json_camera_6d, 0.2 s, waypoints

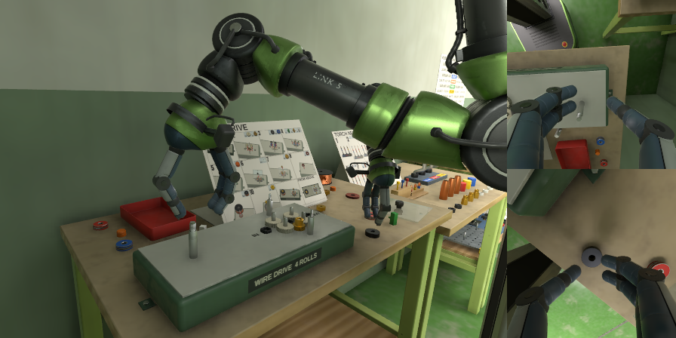R 315 120 815, -3 97 24, -1 -24 97, 27, tips 0 -23 146, 12 21 147, -12 21 147. L -82 54 472, -3 97 24, -85 10 -51, 39, tips 0 29 145, 12 -28 147, -12 -28 147. Base. Camera 360, 3 -97 -24
{"right": {"position": [0.315, 0.120, 0.815], "rotation": [-1.000, -0.025, -0.012, -0.006, -0.242, 0.970], "gripper": 0.027, "thumb": [0.000, -0.023, 0.146], "index": [0.012, 0.021, 0.147], "middle": [-0.012, 0.021, 0.147]}, "left": {"position": [-0.082, 0.054, 0.472], "rotation": [0.518, 0.220, -0.826, -0.855, 0.104, -0.508], "gripper": 0.039, "thumb": [0.000, 0.029, 0.145], "index": [0.012, -0.028, 0.147], "middle": [-0.012, -0.028, 0.147]}, "base": [0.000, 0.000, 0.000]}

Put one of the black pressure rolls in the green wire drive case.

{"right": {"position": [0.313, 0.138, 0.819], "rotation": [-0.999, -0.030, -0.012, -0.005, -0.241, 0.971], "gripper": 0.039, "thumb": [0.000, -0.029, 0.146], "index": [0.012, 0.028, 0.147], "middle": [-0.012, 0.028, 0.147]}, "left": {"position": [-0.082, 0.054, 0.472], "rotation": [0.511, 0.220, -0.831, -0.859, 0.102, -0.501], "gripper": 0.039, "thumb": [0.000, 0.028, 0.145], "index": [0.012, -0.028, 0.147], "middle": [-0.012, -0.028, 0.147]}, "base": [0.000, 0.000, 0.001]}
